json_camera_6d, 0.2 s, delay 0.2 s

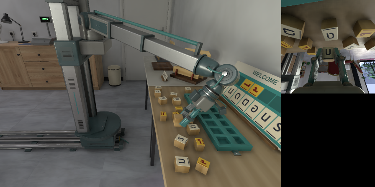R 172 106 590, -54 73 41, -5 46 -89, 33. Base. Camera 421, 1 -89 -46
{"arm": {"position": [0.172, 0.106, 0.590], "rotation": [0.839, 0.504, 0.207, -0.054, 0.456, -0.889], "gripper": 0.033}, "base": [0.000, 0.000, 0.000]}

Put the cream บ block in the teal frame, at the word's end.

{"arm": {"position": [0.195, 0.085, 0.565], "rotation": [0.947, 0.304, 0.107, -0.047, 0.459, -0.887], "gripper": 0.000}, "base": [0.000, 0.000, 0.000]}
